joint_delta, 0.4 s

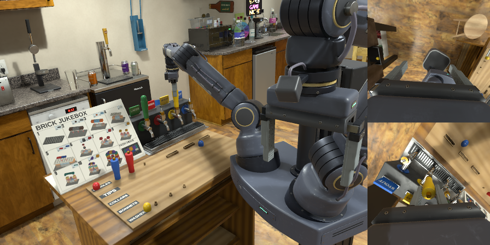R joints 46 37 -69 53 40 89 106, 163 -742 236, 0 0 -100, 39 92 0, 31. L joints -18 -5 -21 79 -22 104 17, 331 369 429, 0 0 -100, 42 -91 0, 110. Torso joints 514. Base. Camera 631 677 674, -31 -87 -38, -93 36 -8

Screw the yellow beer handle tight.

R501500502498499501494516 B500500500
